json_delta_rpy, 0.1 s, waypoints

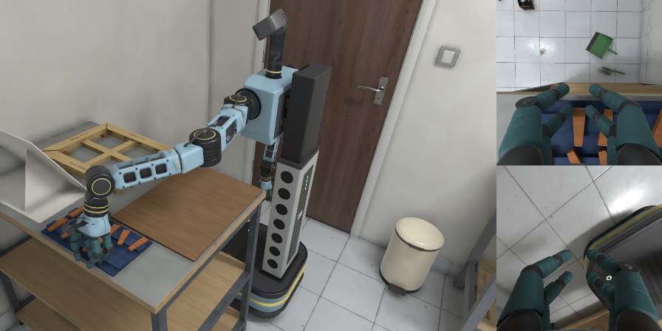R 149 -281 373, 0 0 -100, -83 56 0, 20, tips 19 -18 131, 19 18 131, -19 18 131, -19 -18 131. L 138 850 884, 0 31 -95, 100 0 0, 27, tips 19 21 131, 19 -22 131, -19 -16 132, -19 16 133. Base. Camera -518 1255 1634, 39 -75 -53, -86 -50 8

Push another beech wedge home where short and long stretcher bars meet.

{"right": {"position": {"x": 0.0, "y": -0.6, "z": -0.5}, "rotation": {"roll": 0.1, "pitch": 0.0, "yaw": 0.0}, "thumb": {"thumb_x": 0.0, "thumb_y": -0.3, "thumb_z": 0.1}, "index": {"index_x": 0.0, "index_y": 0.3, "index_z": 0.2}, "middle": {"middle_x": 0.0, "middle_y": 0.3, "middle_z": 0.2}, "ring": {"ring_x": 0.0, "ring_y": -0.3, "ring_z": 0.2}}, "left": {"position": {"x": 7.1, "y": -7.5, "z": 14.6}, "rotation": {"roll": 0.1, "pitch": 0.0, "yaw": -0.5}, "index": {"index_x": 0.0, "index_y": 0.6, "index_z": -0.1}, "middle": {"middle_x": 0.0, "middle_y": 13.4, "middle_z": -4.4}, "ring": {"ring_x": 0.0, "ring_y": -13.6, "ring_z": -4.5}}, "base": {"forward": -0.1, "left": 0.0, "turn_left": 0.0}}
